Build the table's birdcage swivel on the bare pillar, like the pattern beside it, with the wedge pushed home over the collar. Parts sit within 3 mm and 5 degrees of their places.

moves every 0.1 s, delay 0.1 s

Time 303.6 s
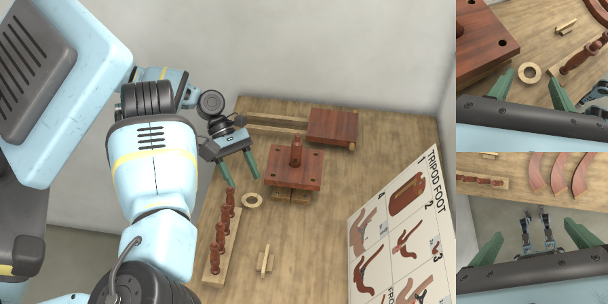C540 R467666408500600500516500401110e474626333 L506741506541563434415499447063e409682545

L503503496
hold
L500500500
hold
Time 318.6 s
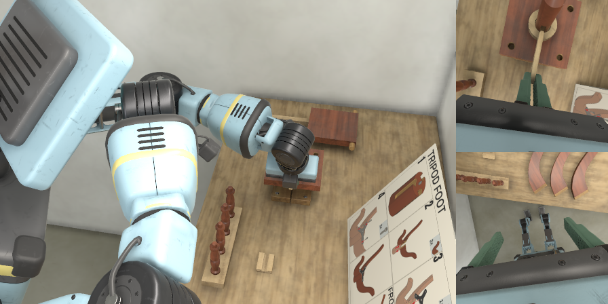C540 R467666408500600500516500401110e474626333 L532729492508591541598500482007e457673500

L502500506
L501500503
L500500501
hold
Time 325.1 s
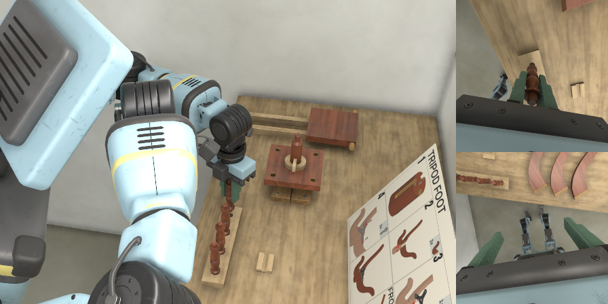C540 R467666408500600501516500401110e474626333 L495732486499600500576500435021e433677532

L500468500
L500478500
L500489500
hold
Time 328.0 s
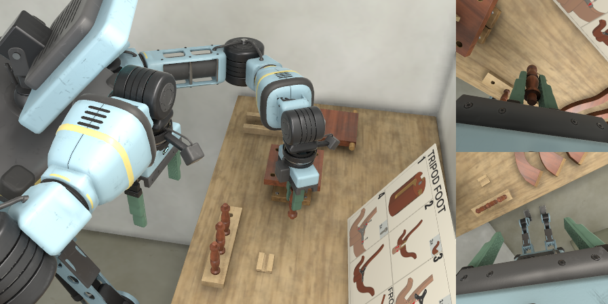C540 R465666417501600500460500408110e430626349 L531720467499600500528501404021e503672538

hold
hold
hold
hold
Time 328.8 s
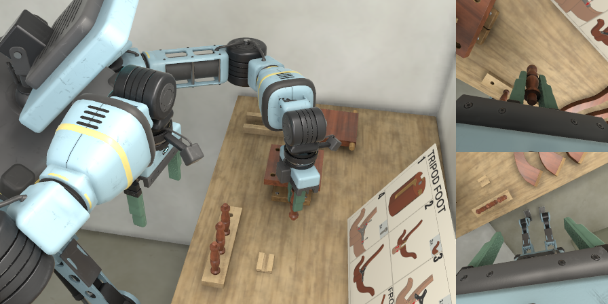C540 R465666417501600500460500409110e429626350 L531720467499600500528501404021e505672538

L504478510500493500500
L508470522500488500500
L511469532500485500500
L514471540500485500500
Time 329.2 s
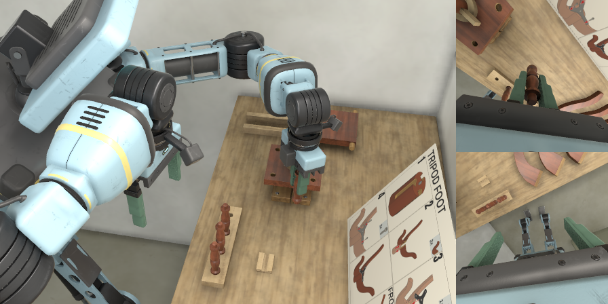C540 R465666416501600500460500409110e429626350 L534710473500600500540500408021e504669541

L515477544500485500500
L516483547500484500500e487492527
L517488548501484500500e486493526
L517493549501484500500e486497524
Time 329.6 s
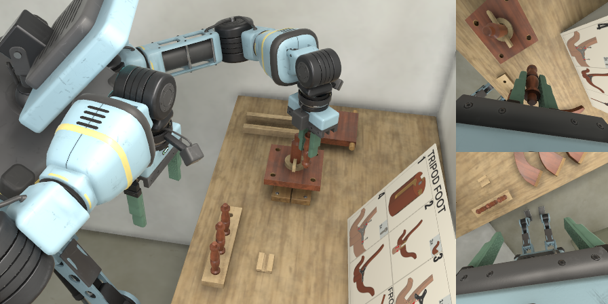C540 R465666417501600500460500409110e429626350 L539702490499600499558500419021e499665553

L517499549500485499500e485500524
L517507549500485499500
L516514546500484500500
L514526540500484500500
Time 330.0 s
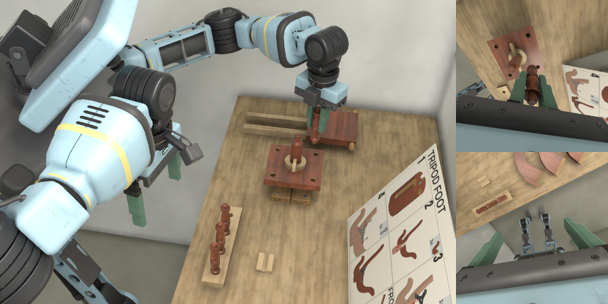C540 R465666417501600500460501409110e429626350 L547702514500600500578500437021e492665563

L511534531501485499500
L507533520501488499500
L503526509500492500500
L501514503500496500500
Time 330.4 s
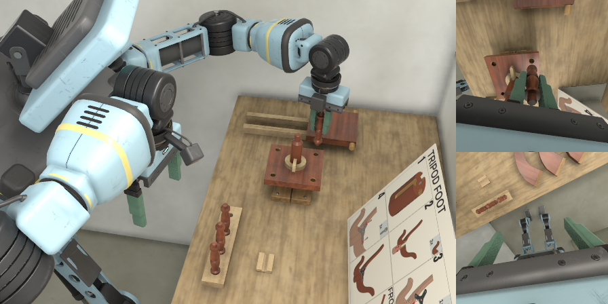C540 R465666417501600500460500409110e429626350 L551715526500600500589500454021e488669569

hold
L500500500
hold
L500501500
L500506500
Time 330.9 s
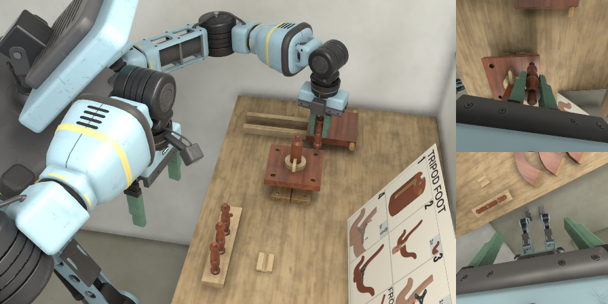C540 R465666417501600500460500409110e429626350 L551717527500600500590500456021e487670569

L500512500
L500514500
L499513500
L500511499
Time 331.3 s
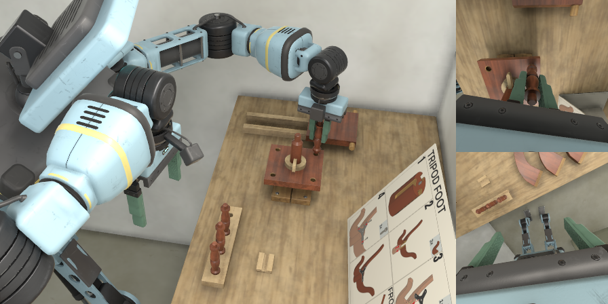C540 R465666417501600500460500409110e429626350 L551722527500600500590500456021e487671569

L500508499
hold
L500501500
hold
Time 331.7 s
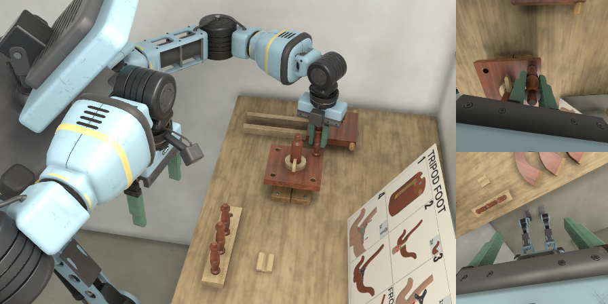C540 R465666417501600500460500409110e429626350 L551725526500600500590500456021e487672569

hold
L500500500499500500525
hold
hold
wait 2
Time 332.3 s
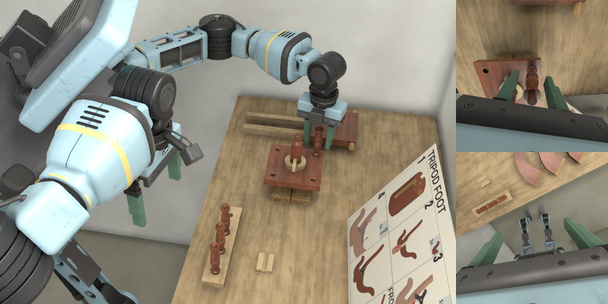C540 R465666417501600500460500409110e429626350 L551725526500600499590499456046e487672569

hold
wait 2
L500494500
L500487500
L500479500e502490499
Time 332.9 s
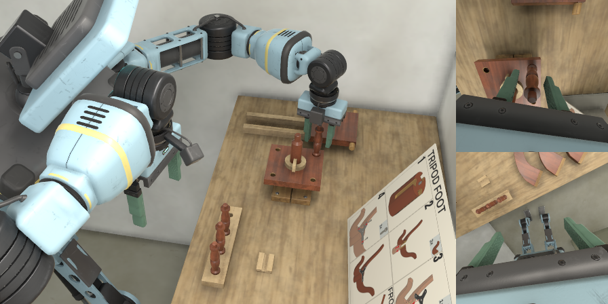C540 R465666417501600500460500409110e429626350 L552723526500600499590499456046e487672569

L500474500
L498470498
L493470494
L483473485
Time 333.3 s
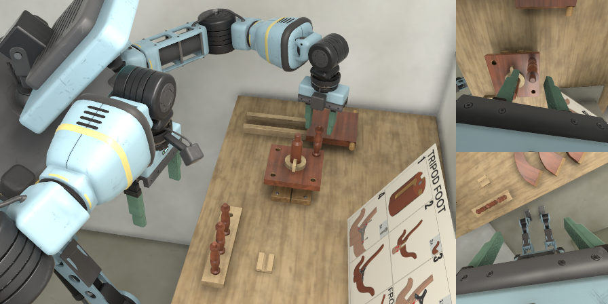C540 R465666417501600500460500409110e429627350 L551712526500600499590499456046e487668569

L473479476
L466488469
L462497466500501501500
L461504466500505501500
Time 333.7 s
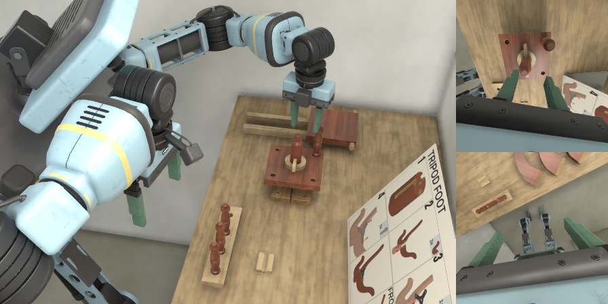C540 R465666417501600500460500409110e429627350 L541704516501600499590499456046e487666570

L462507465500509501500
L462509465500511500500e506500493
L461510466500513500500e507499491
L462512466500513501500e510502487
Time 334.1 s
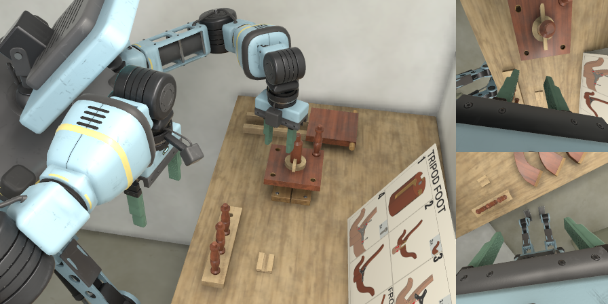C540 R465667417500600500460500409110e429627350 L522707499501600500583499444046e488667568

L463514466499513501500e512504484
L463516467499512501500e513506482
L463516468500512500500e515506477
L464519468500513500500
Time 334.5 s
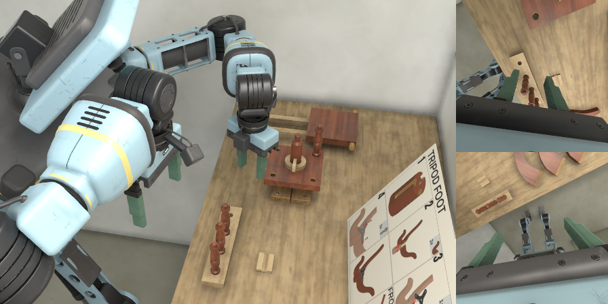C540 R465667417500600500460500409110e429627350 L508713486500600500572500430046e493669561

L467522470499512501500
L476520479499509501500
L485516487500507500500
L493509494
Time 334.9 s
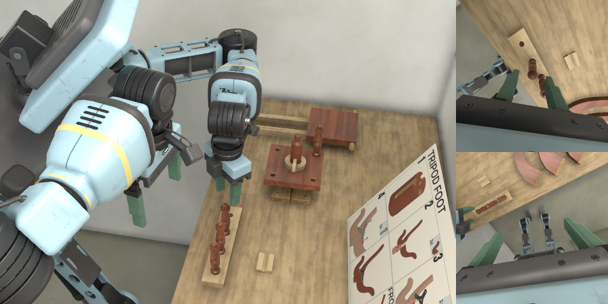C540 R465666416501600500460500409110e429626350 L493722473500600500558500419046e499673551

hold
hold
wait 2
L501504499
L502509499
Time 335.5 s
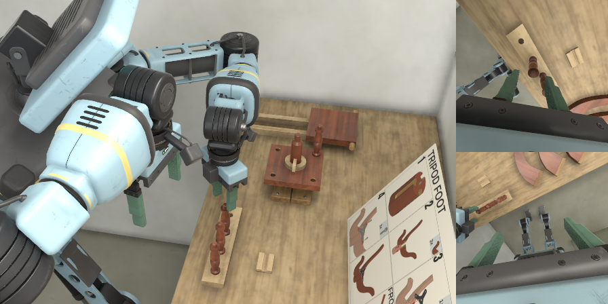C540 R465666417501600500460500409110e429627350 L492723472500600500556500417046e500674549

L501517499
L500524500
L500528500
L500526500e498509501
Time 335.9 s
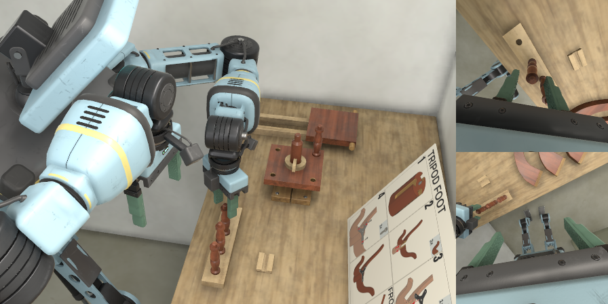C540 R465666417501600500460500409110e429627350 L493731472500600500556500417046e500678549

L500519500
L500512500
L500506500
hold
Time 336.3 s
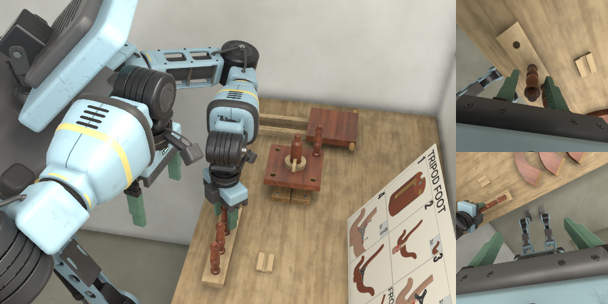C540 R465666417501600500460500409110e429626350 L493739472500600500556500417046e499681549

hold
L500500500500500500460
L500500500500500500460
L500500500500500500460
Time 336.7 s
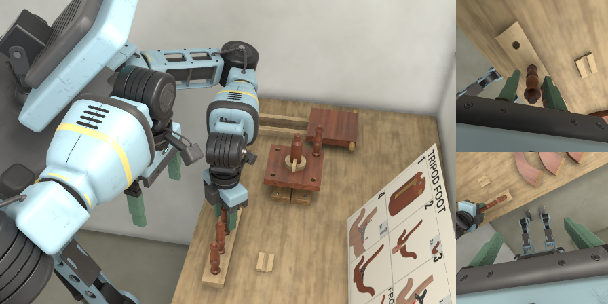C540 R465666417501600500460500409110e429626350 L493740472500600500556500417034e499681549

L500500500500500500473
hold
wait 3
L500496500
L501490500
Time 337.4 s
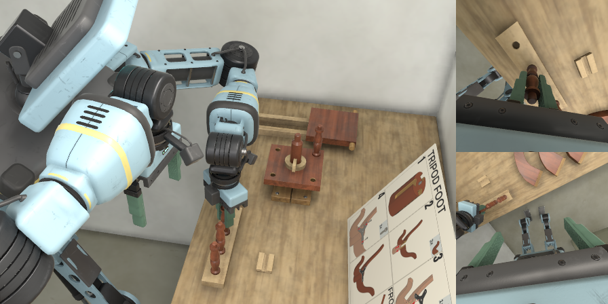C540 R465666417501600500460500409110e429626350 L493740472500600500556500417020e499681549

L505482502500497500500
L511476506500494500500
L523474513500489500500
L534474518500484500500
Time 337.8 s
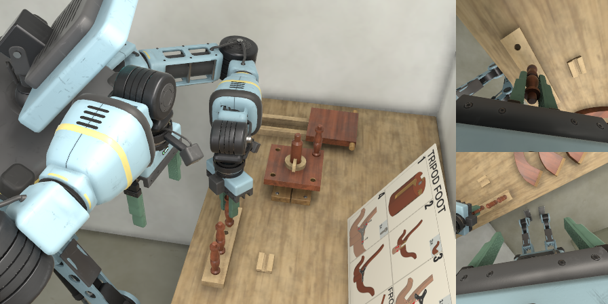C540 R465666416501600500460500409110e429626350 L495733473500600500560500420020e499678550

L541477521500482500500
L543480523500482500500
L544483524500482500500e493489513
L545485523500483500500
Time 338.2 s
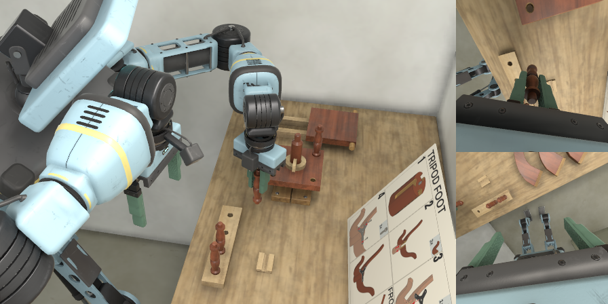C540 R465666417501600500460500409110e429626350 L512722482500600499578500438020e496673558

L545487524501486500500
L546488524501490499500
L546492524
L544496523
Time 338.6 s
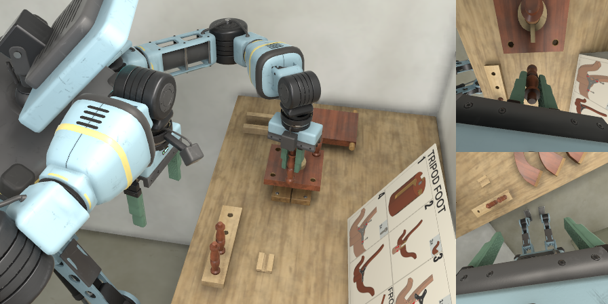C540 R465666417501600500460500409110e429626350 L534716494500600499590500456020e494670560

L535502519
L523506512
L511505505
L503502501
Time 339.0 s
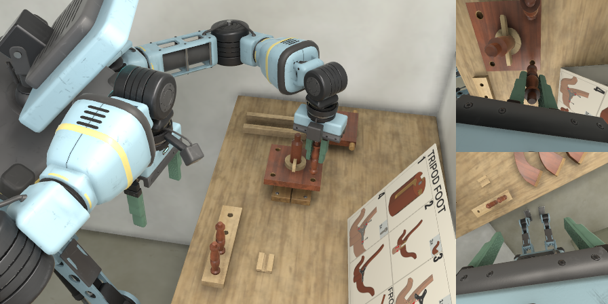C540 R465666417501600500460500409110e429626350 L546716501500600499590500456020e495670559

hold
hold
L499506501
L499513502
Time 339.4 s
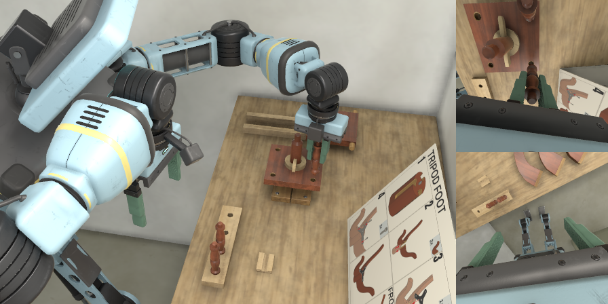C540 R465666417501600500460500409110e429626350 L547717502500600500590500456020e495671558

L499515501e499501502
L499512500
L499509500
L500507500
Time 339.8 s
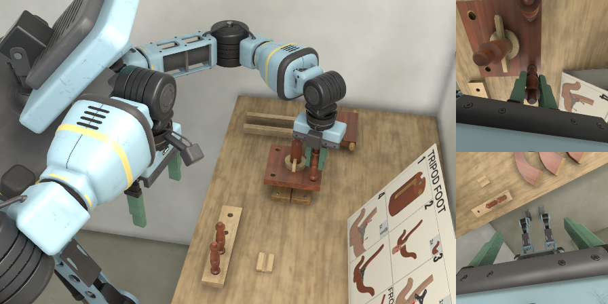C540 R465666417501600500460500409110e429627350 L547723502500600500590500456020e495671559

L500504500
hold
hold
L500500500500500500526
hold
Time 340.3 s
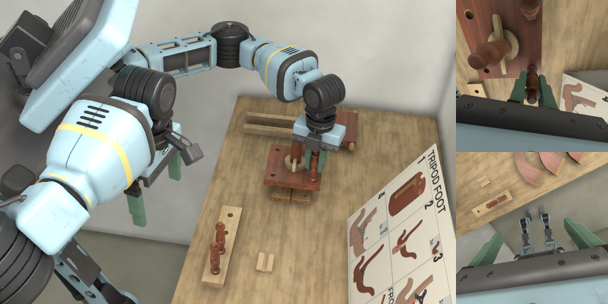C540 R465666417501600500460500409110e429627350 L547724502500600500590500456020e495672559

hold
hold
hold
hold
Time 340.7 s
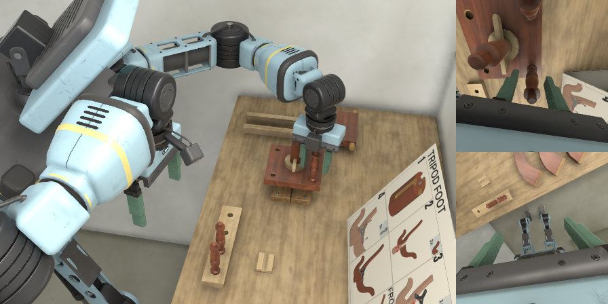C540 R465666417501600500460500409110e429627350 L547724502500600500590500456046e495672559

L500494500
L500487500
L500479500
L499475499
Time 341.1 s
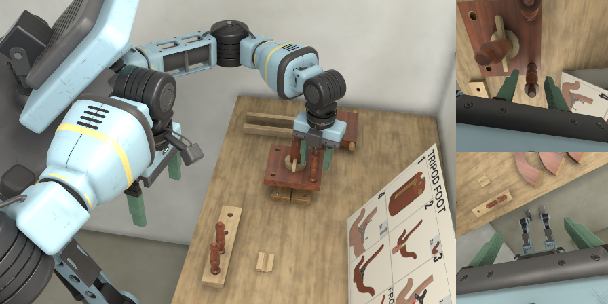C540 R465666417501600500460500409110e429627350 L547721502500600500590500456046e495671559

L496473497500501500500
L491475493500502500500
L479482484500505500500
L467490475500509500500
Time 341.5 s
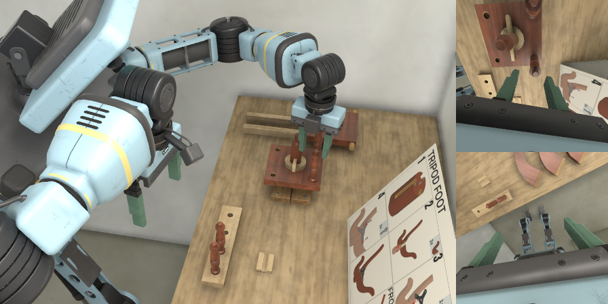C540 R465666417501600500460500409110e429627350 L545711501500600500589499455046e495668559

L461497470500510501500e503497495
L459503469500510501500e504498493
L459506469500510500500
L459507469500510500500
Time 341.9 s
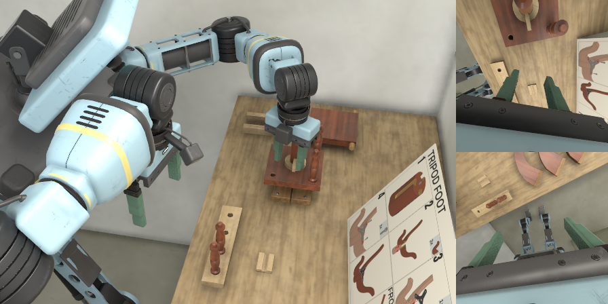C540 R465666417501600500460500409110e429626350 L527709487500600500581499441046e496667557

L459509469500510501500
L459510470500510501500
L460511470500510501500e510503479
L460513470499510501500e510503476
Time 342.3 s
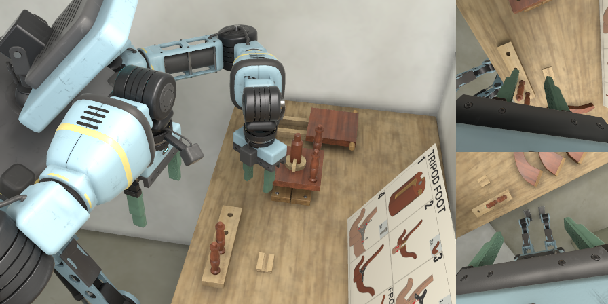C540 R465666417500600500460500409110e429626350 L509713473500600500571500430046e500669550

L461516471499510500500
L464518473500510500500
L472518479500508500500
L482516486500506501500
